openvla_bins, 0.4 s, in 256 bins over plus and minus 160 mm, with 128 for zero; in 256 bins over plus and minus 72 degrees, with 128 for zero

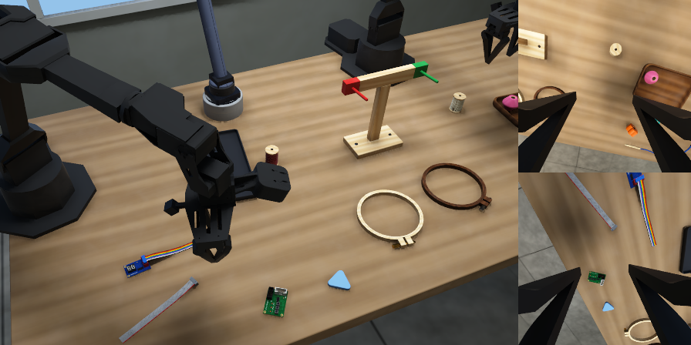R -67 106 723, 4 70 71, -11 -70 70, 56. L 516 -250 1008, -3 71 70, 86 -33 38, 66. Camera 733, -1 -71 -70

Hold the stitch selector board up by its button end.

184 160 165 127 84 85 201 128 128 128 128 128 128 255
